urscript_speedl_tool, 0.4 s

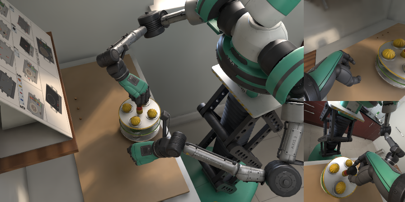R -45 960 808, 0 100 0, 93 0 -36, 18, tips 15 23 125, 15 69 126, 6 43 74, -10 41 66, -22 39 60. L -39 1041 629, -7 91 42, 99 0 15, 28, tips 15 -17 124, 15 -76 125, 6 -44 74, -10 -40 66, -21 -39 59. Base. Camera 1152, 0 77 64, 100 0 0

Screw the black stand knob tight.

speedl(in_tool([0.000, 0.001, 0.002, -0.01, 0.00, 0.94]), a=5) # right
rq_move(249) # right
set_thumb([0.002, 0.027, -0.009]) # right
set_index([0.002, -0.027, -0.010]) # right
set_middle([0.000, 0.000, -0.008]) # right
set_ring([0.000, 0.000, -0.008]) # right
set_little([0.002, 0.000, -0.008]) # right
speedl(in_tool([0.000, 0.000, 0.000, 0.00, 0.00, 0.00]), a=5) # left
rq_move(183) # left
set_thumb([0.000, 0.000, 0.000]) # left
set_index([0.000, 0.000, 0.000]) # left
set_middle([0.000, 0.000, 0.000]) # left
set_ring([0.000, 0.000, 0.000]) # left
set_little([0.000, 0.000, 0.000]) # left
set_base([0.000, 0.000, 0.000])
